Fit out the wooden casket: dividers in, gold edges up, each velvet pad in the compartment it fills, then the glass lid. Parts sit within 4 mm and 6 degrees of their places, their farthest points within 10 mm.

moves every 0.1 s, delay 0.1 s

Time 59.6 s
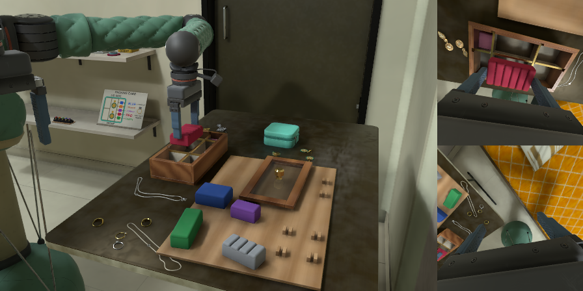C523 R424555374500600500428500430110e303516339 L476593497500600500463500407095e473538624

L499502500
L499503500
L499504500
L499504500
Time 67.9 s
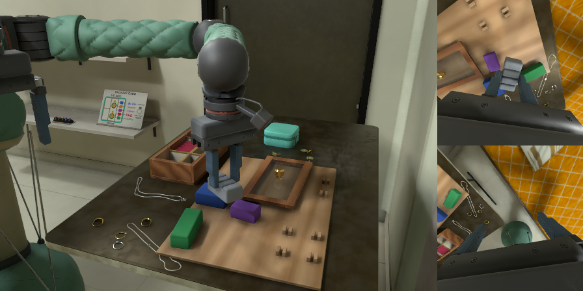C523 R424555374500600500428500430110e303516339 L499588415501600500413500450036e492536540

L484498542500520501500
L484499543500520501500
L484499543501519500500e499500535
L484499542501519500500
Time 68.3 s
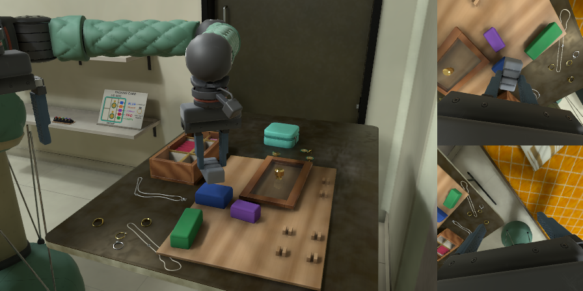C523 R424555374500600500428500430110e303516339 L492588436501600500402500480036e492537563

L484498542500519500500
L483499542500520501500
L484499542501520500500
L484500542501519500500
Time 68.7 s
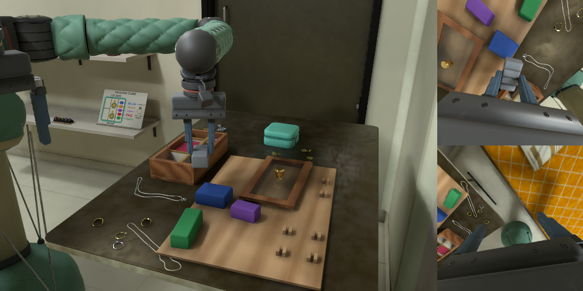C523 R424555374500600500428500430110e303516339 L487588451500600499400500506036e491537576

L484501542501519500500e492499536
L485505538500517500500
L488507530500514500500
L493509519501509501500
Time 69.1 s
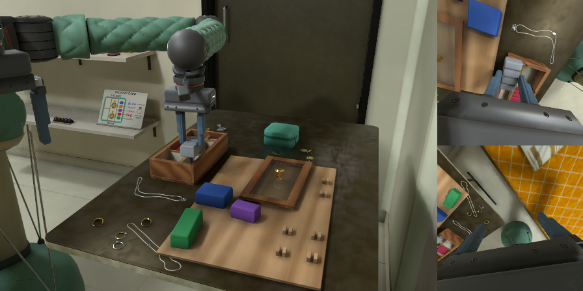C523 R424555374500600500428500430110e303516339 L481590468501600499405501531036e487537593

L496508509
L498505502500501500500
hold
hold
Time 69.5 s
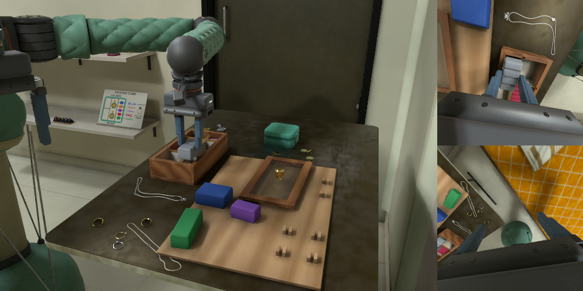C523 R424555373500600500428500430110e303517339 L480593472500600500407500537036e485539598

hold
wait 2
L499498499
L499498498
hold
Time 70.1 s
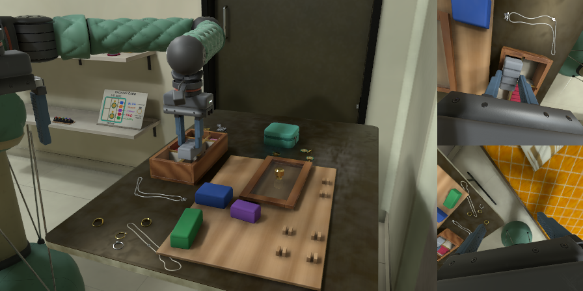C523 R424555374500600500428500430110e303517339 L480593472500600500407500537036e485539598

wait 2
L498499500
L498501500
L499503500
L499503500
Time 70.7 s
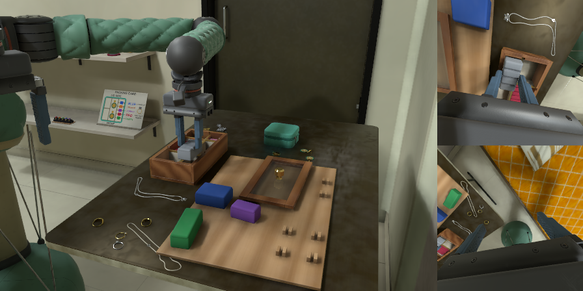C523 R424555374500600500428500430110e303517339 L480594471500600500407500537036e485539598

L499503500
L498504500
L498504500
L499504500
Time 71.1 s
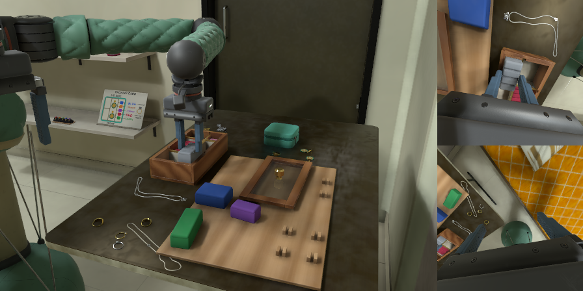C523 R424555374500600500428500430110e303517339 L480596471500600500407500537036e485540598

L499503500
L499504500
L499504500501500500508
L499504501
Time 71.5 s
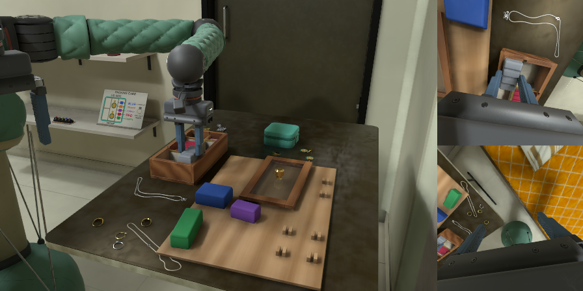C523 R424555374500600500428500430110e303517339 L480598471500600500407500537036e485540598

L499502500500500499510
L499500500500500499508
hold
hold
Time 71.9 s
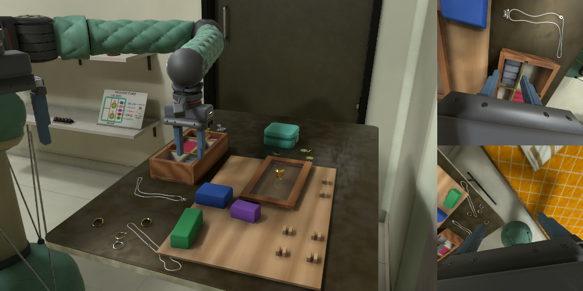C523 R424555374500600500428500430110e303517339 L480600471501600501407500537046e485541597

hold
hold
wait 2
L500491497499500500539
L502485492
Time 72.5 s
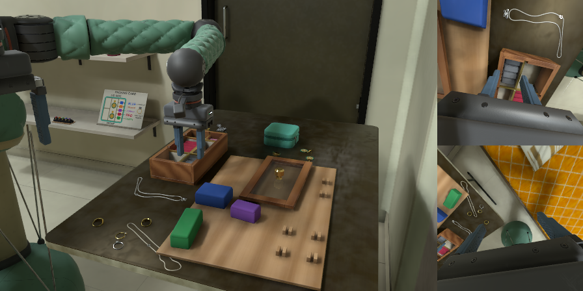C523 R424555374500600500428500430110e303517339 L480600471501600501407500537044e485541597

L507483481
L513486469e511496463
L517491459
L519495455
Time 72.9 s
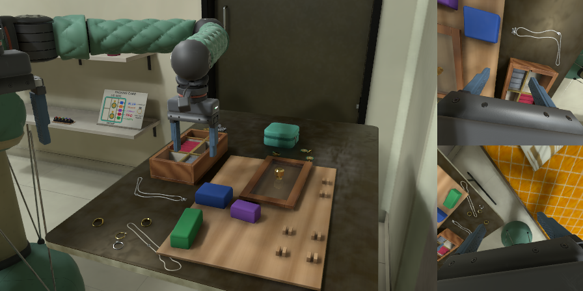C523 R424555374500600500428500430110e303516339 L485594461500600500407500537083e488539590

L519500455
L518503458
L514509466e505506461
L510513475e504505469
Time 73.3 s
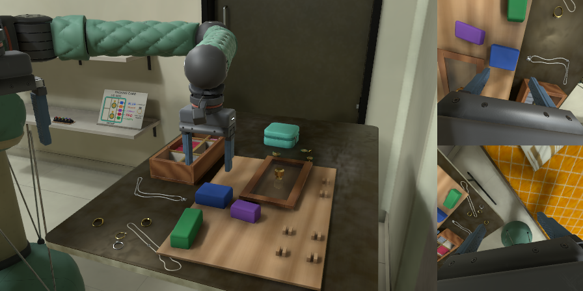C523 R424555374500600500428500430110e303516339 L493595443500600500407500537083e491540571

L505513487
L501509496
L499502500
hold
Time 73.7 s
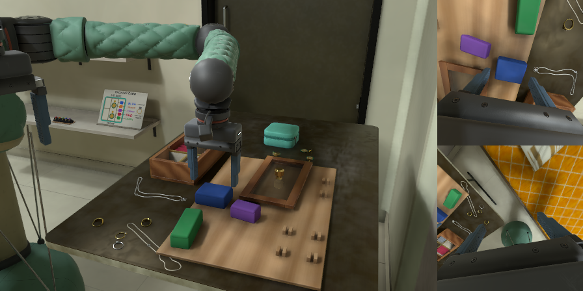C523 R424555374500600500428500430110e303517339 L495600438500600500407500537083e492542565

L499499500
hold
L499500500
L499505500
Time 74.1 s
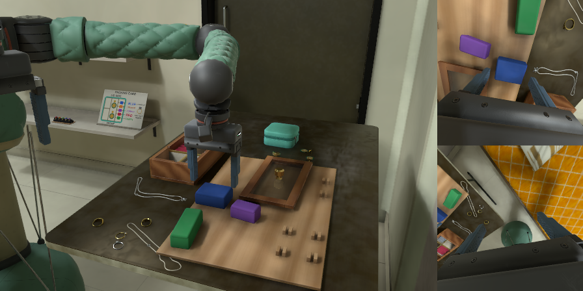C523 R424555374500600500428500430110e303517339 L495601438501600500407501537083e492542564

L499510500
L499511500
L498509500
L498505500
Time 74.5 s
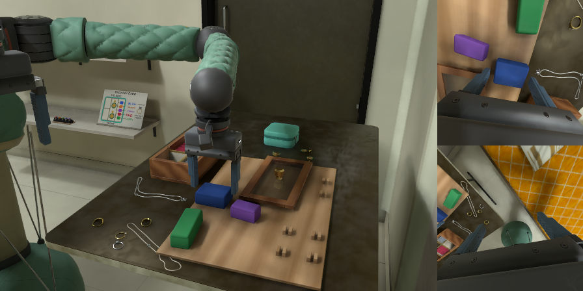C523 R424555374500600500428500430110e303517339 L495605438500600500407500537083e492543564

hold
hold
L499498500500500500477
hold
L499498500
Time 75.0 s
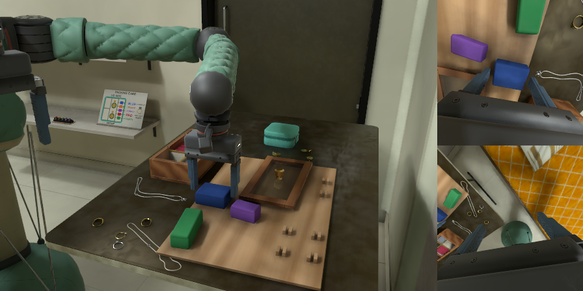C523 R424555374500600500428500430110e303517339 L495606438500600500407500537083e492544564

hold
hold
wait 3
L499490500
L499481500500499500500
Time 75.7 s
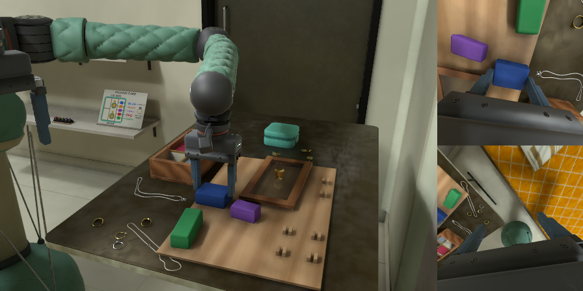C523 R424555374500600500428500430110e303517339 L495606438500600500407500537068e492544564

L497469502500497500500
L494462507500493500500e500487500
L488464515500482500500e500487508
L482473524500472500500e498492517
